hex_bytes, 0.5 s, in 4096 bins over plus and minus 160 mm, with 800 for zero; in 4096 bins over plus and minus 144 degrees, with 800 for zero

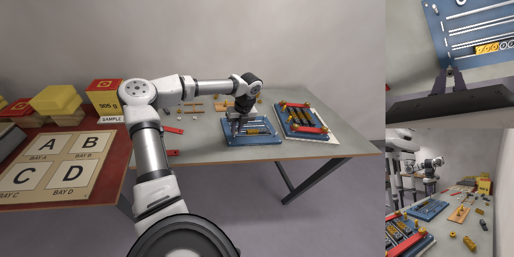R 194 471 457, 0 100 1, 100 0 8, 19. Base. Camera 552, 0 71 70, 100 0 0

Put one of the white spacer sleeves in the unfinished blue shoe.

7FF7FF946800800800E25800800800
